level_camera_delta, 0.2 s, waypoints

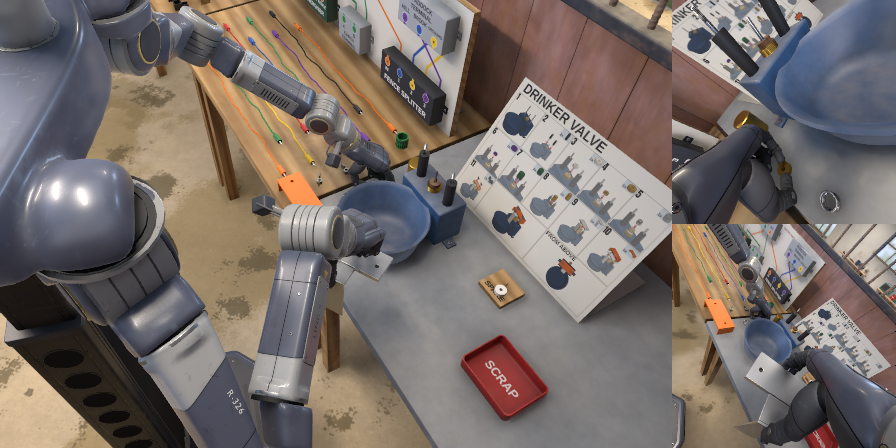R 13 745 532, 0 100 0, 52 0 85, 83, tips 15 -2 125, 24 96 126, 6 96 126, -10 43 56, -22 42 51. L 79 980 909, 0 100 0, -100 0 6, 7, tips 18 -31 107, 18 -62 109, 7 -45 62, -10 -42 56, -22 -42 51. Base. Camera 978, 0 78 63, 100 1 0

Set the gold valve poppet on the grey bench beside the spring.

R500499500500500500485t502539498i500479501m500481499r500500500l501499500 L500496500500500500505t500504500i500496500m500500500r500501501l501500500 B500500500
